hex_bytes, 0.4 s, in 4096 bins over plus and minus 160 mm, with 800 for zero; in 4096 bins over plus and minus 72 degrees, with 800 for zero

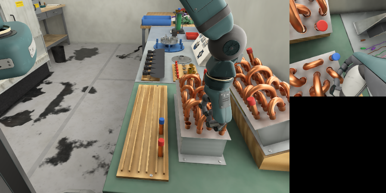R 173 350 435, -25 80 55, 32 60 -73, 1, tips 18 35 105, 18 58 108, 6 44 63. Base. Camera 468, 0 53 85, 100 1 0

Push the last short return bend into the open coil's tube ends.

7FE821822800800800FFF800800800800800800800800800800800800
